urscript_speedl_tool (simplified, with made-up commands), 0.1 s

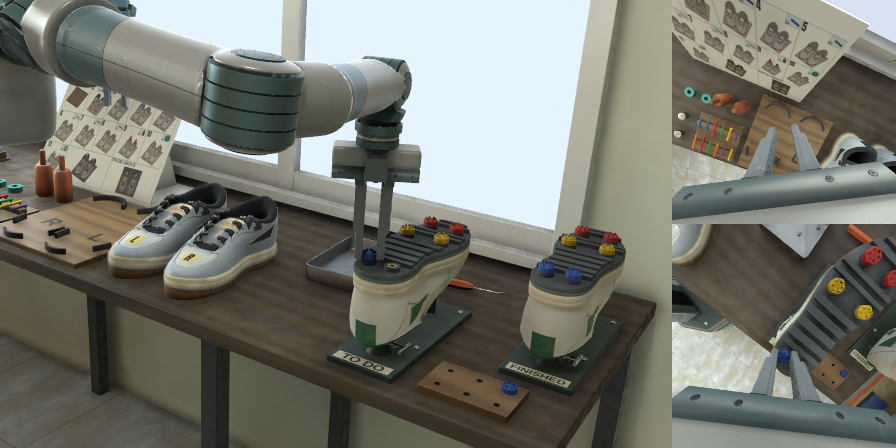R 77 451 1158, 0 100 0, 100 0 -3, 22. L -478 378 1819, 0 100 -1, 100 0 -4, 28. Base. Camera 637, 2 33 94, 100 -6 0

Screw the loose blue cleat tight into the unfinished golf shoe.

right: speedl(in_tool([0.000, 0.000, 0.000, 0.00, 0.00, 0.00]), a=5)
right: rq_move(255)
left: speedl(in_tool([0.000, 0.000, 0.000, 0.00, 0.00, 0.00]), a=5)
left: rq_move(199)
set_base([0.000, 0.000, 0.00])
